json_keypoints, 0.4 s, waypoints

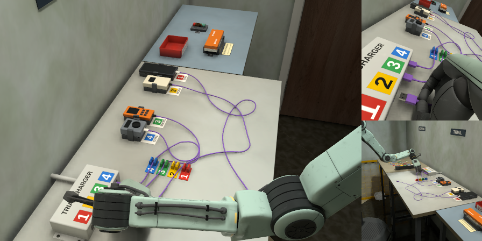R 589 354 865, 26 10 -96, 38 -92 1, 0, tips 22 45 128, 25 63 131, 8 54 78, -13 51 69. Base. Camera 84 643 1620, 56 -55 -62, -70 -71 1
{"arm": {"points": [558.2, 342.9, 980.5, 585.1, 363.7, 865.0, 592.7, 345.2, 865.2], "thumb": [22.1, 45.2, 128.5], "index": [25.1, 62.8, 130.6], "middle": [8.4, 53.6, 78.2], "ring": [-13.3, 50.7, 69.1]}, "base": [0.0, 0.0, 0.000]}

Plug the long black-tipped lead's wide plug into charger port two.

{"arm": {"points": [559.9, 343.0, 981.4, 587.3, 364.7, 866.1, 594.8, 346.2, 866.2], "thumb": [22.4, 49.2, 126.5], "index": [25.4, 59.5, 128.6], "middle": [8.4, 53.6, 78.4], "ring": [-13.3, 50.8, 69.9]}}
